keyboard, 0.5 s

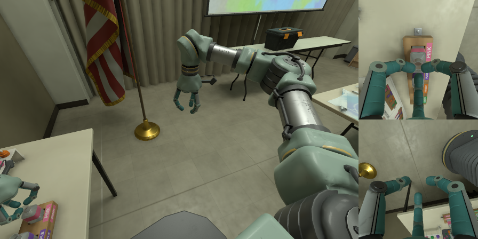R 39 377 530, 0 100 0, -44 0 -90, 35, tips 0 -26 146, 22 13 146, -22 13 146. L -502 539 206, 0 100 0, 63 0 78, 14, tips 0 15 132, 13 -7 132, -13 -7 132. Base. Camera 660, 0 64 77, 100 0 0

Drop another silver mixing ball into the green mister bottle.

L> d23 r87 s51 e7 z2
